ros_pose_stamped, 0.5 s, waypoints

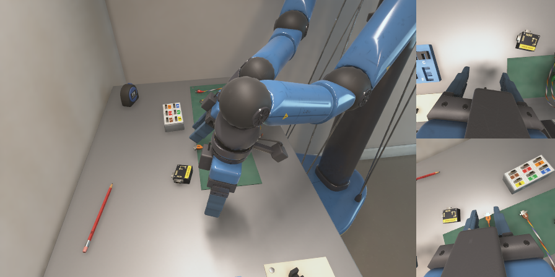R 634 170 62, 59 -26 -77, -41 -91 0, 36. L 654 388 71, 19 -9 -98, -43 -90 0, 72. Camera 751 702 491, -20 -74 -64, -96 29 -3
right_pose: {position: {x: 0.6338, y: 0.1705, z: 0.0624}, orientation: {x: 0.919, y: -0.198, z: 0.335, w: 0.071}}
right_gripper: {position: 0.0365}
left_pose: {position: {x: 0.6540, y: 0.3884, z: 0.0706}, orientation: {x: 0.970, y: -0.218, z: 0.101, w: 0.022}}
left_gripper: {position: 0.0720}

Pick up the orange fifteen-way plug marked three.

right_pose: {position: {x: 0.6320, y: 0.1710, z: 0.0265}, orientation: {x: 0.918, y: -0.197, z: 0.335, w: 0.071}}
left_pose: {position: {x: 0.6535, y: 0.3882, z: 0.0696}, orientation: {x: 0.970, y: -0.219, z: 0.100, w: 0.022}}
